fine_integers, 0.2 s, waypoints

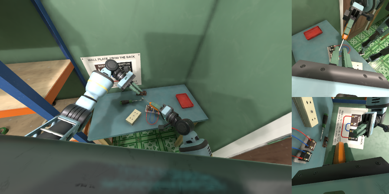R 454 -4 977, 67 73 -16, -12 32 94, 23. L 513 95 1029, -25 -77 -59, -86 45 -23, 10. Base. Head 6 47. Camera 86 8 1443, 68 7 -73, 10 -100 0
45404,-359,97689,4331,19532,14650,2290,51313,9455,102862,10920,-20691,8280,1022,0,0,0,993,8218

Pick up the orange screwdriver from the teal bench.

46448,-757,98189,5379,21029,13477,0,54199,10748,99862,13577,-19230,8283,779,59,-22,-4,998,8220
